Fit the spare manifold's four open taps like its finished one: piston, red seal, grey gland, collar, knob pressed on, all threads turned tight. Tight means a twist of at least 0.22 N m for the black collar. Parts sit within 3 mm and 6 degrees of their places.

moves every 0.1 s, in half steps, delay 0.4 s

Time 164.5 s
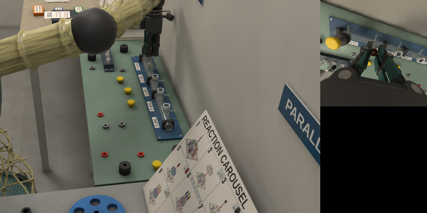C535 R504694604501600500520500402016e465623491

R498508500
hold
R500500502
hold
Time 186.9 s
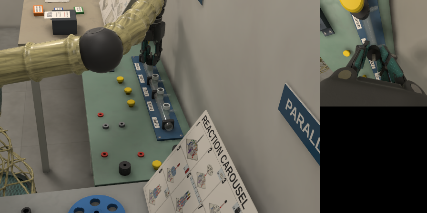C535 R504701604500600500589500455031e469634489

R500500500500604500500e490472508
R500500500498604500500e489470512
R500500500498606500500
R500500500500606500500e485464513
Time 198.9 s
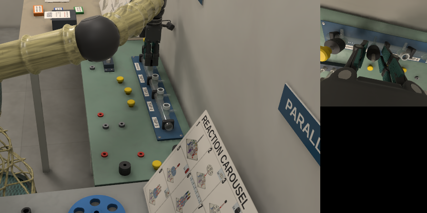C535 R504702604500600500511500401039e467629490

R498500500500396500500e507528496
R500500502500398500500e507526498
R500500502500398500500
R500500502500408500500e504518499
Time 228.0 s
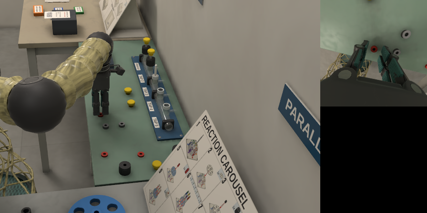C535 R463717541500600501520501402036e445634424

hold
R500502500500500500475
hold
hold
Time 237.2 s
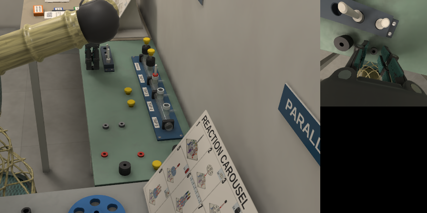C535 R446720620500600501520501402036e466624506

hold
hold
hold
hold
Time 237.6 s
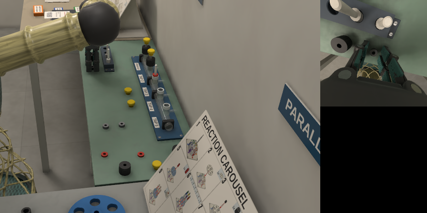C535 R446721620500600501520501402036e466625507

hold
R500500500500500500495
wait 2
R500486500
R502468499
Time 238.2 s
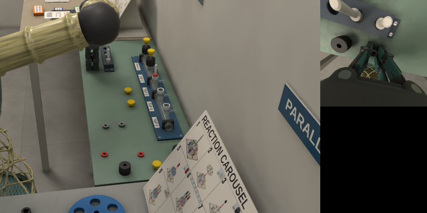C535 R446721620500600501520501402017e466625507

R515444489e491476477
R531426481e491476461
R551424467e490478448
R566430458e490482440
R577440453e492488438
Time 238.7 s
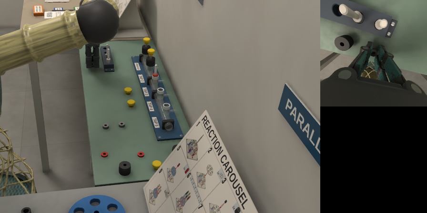C535 R446717619500600501520501402017e466623506

R582448450e493494443
R585458449e495498445
R588464445e494502449
R590468444e495504453
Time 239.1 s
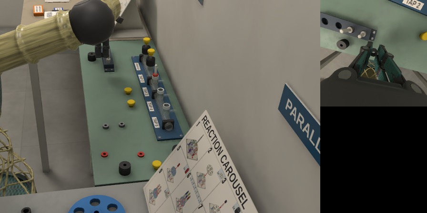C535 R459701612500600501520501402017e464619495

R589472446e496508458
R589478446e497508462
R590482444e498510467
R587486447e499512471
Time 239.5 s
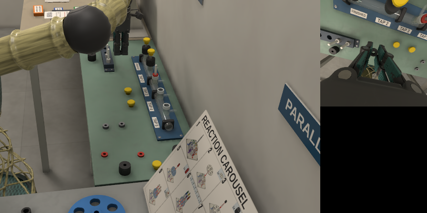C535 R475692601499600501520501402016e462618482

R580494452e499514477
R558502467e501510488
R533506481e501508494
R515506491
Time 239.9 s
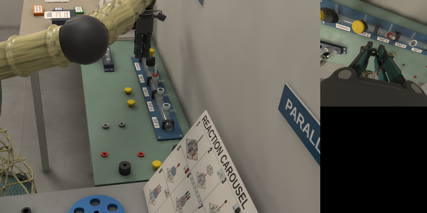C535 R498686587499600501520501402016e462620473

R503508497
R500506500
R500504502
hold
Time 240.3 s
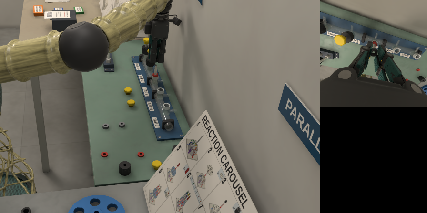C535 R509687581500600501520501402016e462623469

hold
hold
R498506501
R498510501
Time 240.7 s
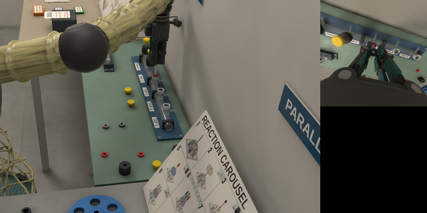C535 R509688580500600500520500402016e462624469

R500512502
R500510502
R500510502
R500506500
R500504500
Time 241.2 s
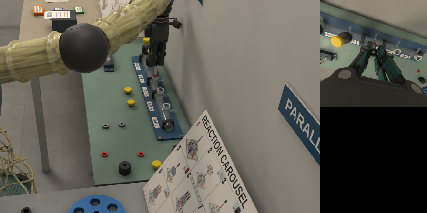C535 R509690581500600501520501402016e462624469

hold
hold
hold
R498508500
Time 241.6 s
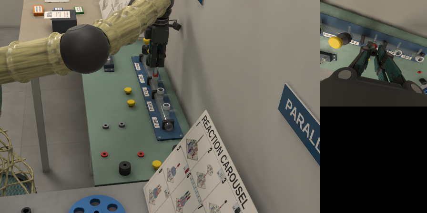C535 R509691581500600501520501402016e462625469

R498518500e505512497
R500526500e507518498
R502530500e506516499
R500528502e504510501
R500522502e504510501
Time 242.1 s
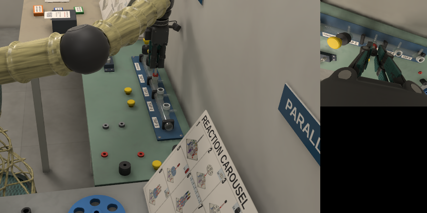C535 R509693581500600500520500402016e463625469

R500514500
R500506500
R498502500
hold
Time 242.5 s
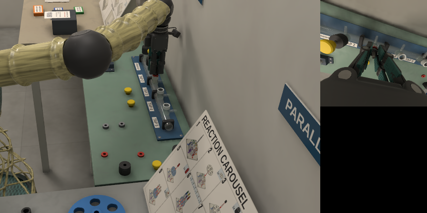C535 R509699581500600500520501402016e464628469

hold
R500502500500500500531
hold
hold
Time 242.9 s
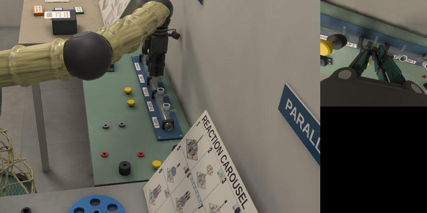C535 R509700581500600501520500402016e464629469

hold
R500496502
R500486502
R498470501
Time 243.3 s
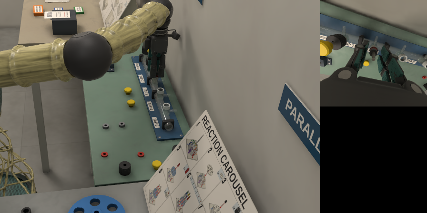C535 R509701581500600500520500402047e464629469

R493446504e492478500
R487430511e490472506
R466432531e491464520
R443446550e492464531
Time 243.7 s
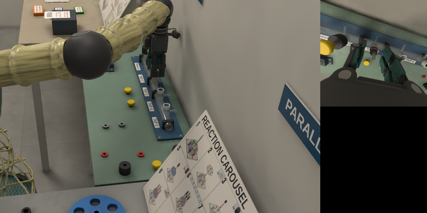C535 R509699581500600501520501402048e464628469

R429468565e496470542
R421486569e499476547
R421500571e500482551
R419508571e501486554
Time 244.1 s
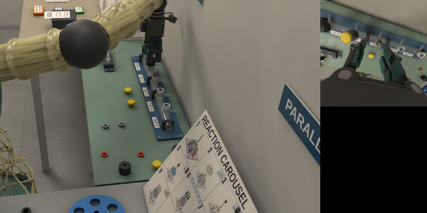C535 R503685585500600501520501402048e462622471

R419516571e503490556
R421520569e504492561
R421526569e503496563
R422530567e501498564
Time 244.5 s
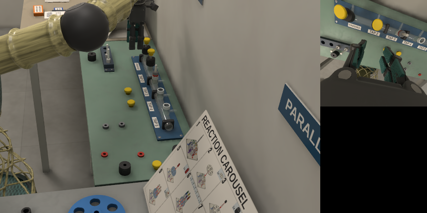C535 R489682599501600500520500402048e461616481

R424534568e500502568
R426538566e501506570
R427546564e501510570
R430552559e499512570
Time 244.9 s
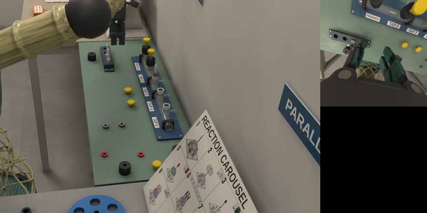C535 R469687616500600500520500402048e462614494

R440558553e500518566
R452560544e500522558
R471550526e503522538
R485536511
